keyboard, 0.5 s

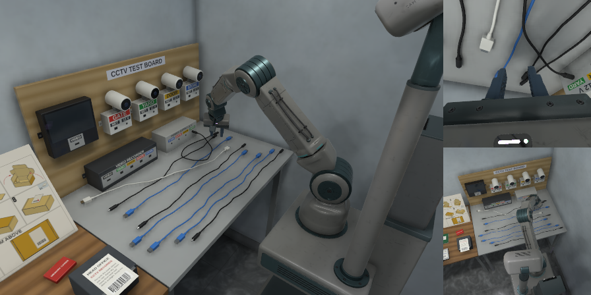R -4 643 1222, 2 91 42, -100 -1 8, 35. Base. Camera 717, 1 51 86, 100 -3 0

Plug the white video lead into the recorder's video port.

> d27 s20 k2 e20 j1
